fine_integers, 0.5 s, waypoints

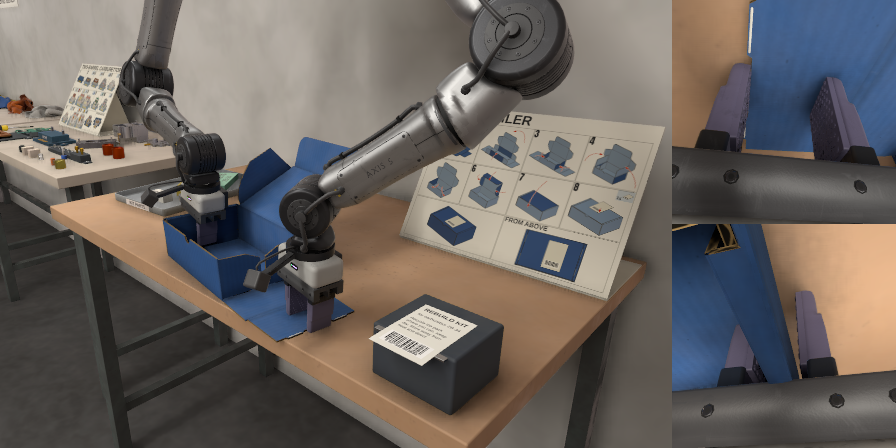R 147 -88 26, -2 -14 -99, -13 -98 14, 19. L 195 283 15, -1 -8 -100, -13 -99 8, 45. Base. Camera 658 810 409, -66 -67 -34, -71 70 0
14698,-8818,2603,29983,-1916,-149,1923,19507,28305,1460,30572,-1965,-71,4467,0,0,0

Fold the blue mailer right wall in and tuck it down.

14572,-8871,1498,29883,-1904,-219,1923,19295,27031,4334,30620,-1969,-76,4394,-11,-3,1
